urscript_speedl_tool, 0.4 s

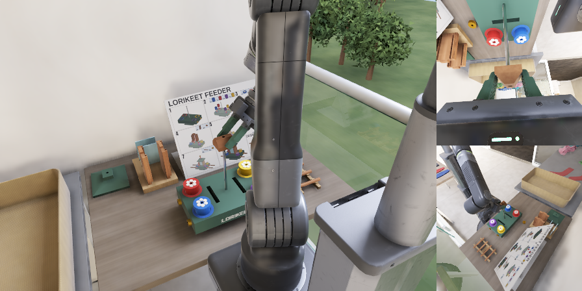R -5 470 703, -66 69 -30, 41 0 -91, 43. Base. Camera 738, -3 57 82, 100 6 0

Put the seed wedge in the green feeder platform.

speedl(in_tool([0.059, -0.002, 0.057, 0.00, 0.00, 0.00]), a=5)
rq_move(177)
set_base([0.000, 0.000, 0.000])
